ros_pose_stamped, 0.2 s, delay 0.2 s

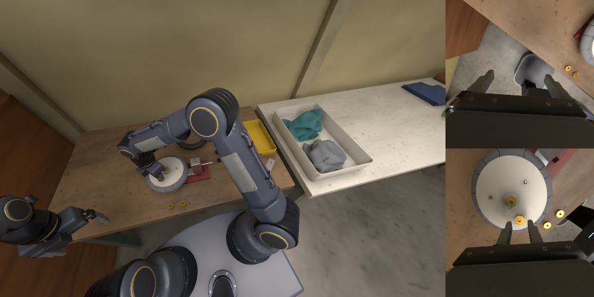R 415 124 915, 0 0 -100, -82 -57 0, 33. L 252 338 991, 0 0 -100, 36 -93 0, 110. Base. Camera 40 -26 1508, 55 -23 -80, -38 -92 0
right_pose: {position: {x: 0.4153, y: 0.1236, z: 0.9148}, orientation: {x: 0.886, y: -0.464, z: 0.001, w: 0.000}}
right_gripper: {position: 0.0332}
left_pose: {position: {x: 0.2520, y: 0.3380, z: 0.9913}, orientation: {x: 0.984, y: 0.181, z: 0.002, w: 0.001}}
left_gripper: {position: 0.1100}
base: {forward: 0.0000, left: 0.0000, turn_left: 0.000}

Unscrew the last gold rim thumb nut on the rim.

right_pose: {position: {x: 0.4156, y: 0.1232, z: 0.9121}, orientation: {x: 0.878, y: -0.478, z: 0.000, w: 0.001}}
left_pose: {position: {x: 0.2521, y: 0.3380, z: 0.9912}, orientation: {x: 0.984, y: 0.181, z: 0.002, w: 0.001}}
